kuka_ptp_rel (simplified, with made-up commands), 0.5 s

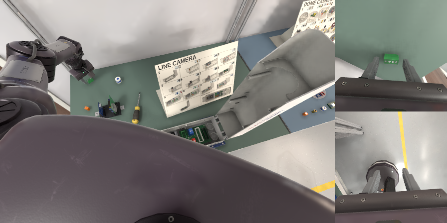R joints 67 135 -103 120 -57 0 -47, 110 -538 1054, -1 0 -100, -87 -50 1, 50. L joints 59 51 -107 27 -44 15 149, 455 659 881, 7 19 -98, -93 36 0, 54. Torso joints 920. Base. Head 20 66. Camera 110 21 1607, 38 14 -91, 34 -94 0

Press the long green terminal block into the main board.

L: PTP_REL {A1 -1.25, A2 -2.12, A3 -0.55, A4 -3.28, A5 0.89, A6 1.45, A7 -0.06}
L: GRIP(23.7)
